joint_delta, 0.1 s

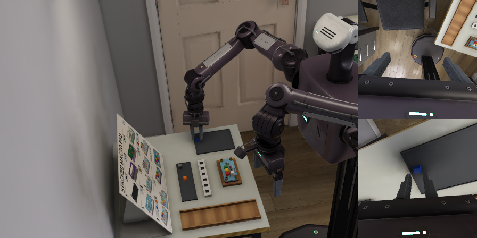R joints 72 85 -101 90 -55 7 33, 391 -483 35, 8 16 -98, -89 46 0, 24. L joints 161 35 -130 112 -81 52 150, 403 192 443, 0 0 -100, 0 -100 0, 110. Torso joints 773. Base. Camera 877 1077 1532, -20 -74 -65, -94 33 -9

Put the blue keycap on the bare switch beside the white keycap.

R496497499497505500503500 B500500500
